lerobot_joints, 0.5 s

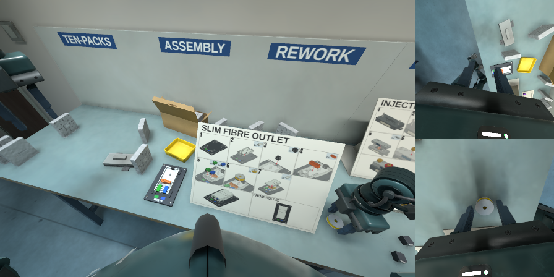R joints 99 94 -128 125 -108 67 131, 283 -400 22, 0 0 -100, -99 11 0, 51. L joints 117 73 -91 103 -76 112 84, 391 382 326, 1 -1 -100, 77 -64 1, 45. Torso joints 441. Base. Head 0 43. Camera 112 0 524, 73 0 -68, 0 -100 0
{"right_j1.pos": 99.3, "right_j2.pos": 94.1, "right_j3.pos": -128.1, "right_j4.pos": 124.7, "right_j5.pos": -108.0, "right_j6.pos": 66.9, "right_j7.pos": 131.0, "right_grip.pos": 47, "left_j1.pos": 117.2, "left_j2.pos": 72.7, "left_j3.pos": -91.1, "left_j4.pos": 103.4, "left_j5.pos": -75.5, "left_j6.pos": 111.7, "left_j7.pos": 83.6, "left_grip.pos": 41, "t1.pos": 440.5, "forward.pos": 0.0, "left.pos": 0.0, "turn_left.pos": 0.0, "pan.pos": -0.1, "tilt.pos": 43.0}

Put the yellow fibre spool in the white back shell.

{"right_j1.pos": 99.3, "right_j2.pos": 94.1, "right_j3.pos": -128.1, "right_j4.pos": 124.7, "right_j5.pos": -108.1, "right_j6.pos": 66.9, "right_j7.pos": 131.0, "right_grip.pos": 38, "left_j1.pos": 117.2, "left_j2.pos": 72.7, "left_j3.pos": -91.1, "left_j4.pos": 103.4, "left_j5.pos": -75.5, "left_j6.pos": 111.7, "left_j7.pos": 83.6, "left_grip.pos": 41, "t1.pos": 440.5, "forward.pos": 0.0, "left.pos": 0.0, "turn_left.pos": 0.0, "pan.pos": -0.1, "tilt.pos": 42.9}
